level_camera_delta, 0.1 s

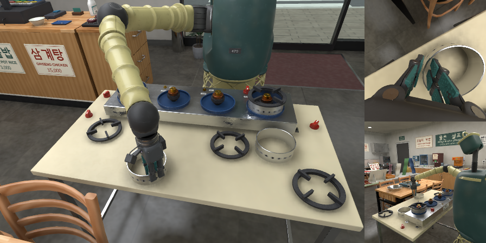R -128 609 503, 0 100 1, -53 -1 85, 19. Base. Camera 665, -4 62 78, 100 6 0

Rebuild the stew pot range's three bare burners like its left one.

R500513500499500500500 B500500500
